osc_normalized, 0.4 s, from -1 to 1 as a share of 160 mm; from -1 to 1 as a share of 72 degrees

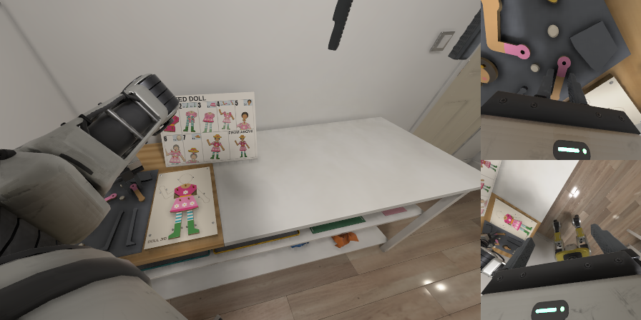R 403 4 1285, 0 0 -100, 0 -100 0, 110. L 285 595 808, 0 0 -100, 96 -28 0, 28. Base. Head 29 41. Camera 114 41 1309, 66 37 -65, 49 -87 0

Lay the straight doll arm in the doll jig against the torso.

[0.000, 0.000, 0.000, 0.000, 0.000, 0.000, -1.00, -0.001, 0.001, -0.023, 0.000, 0.000, 0.000, 0.49, 0.000, 0.000, 0.000, 0.000, 0.000]
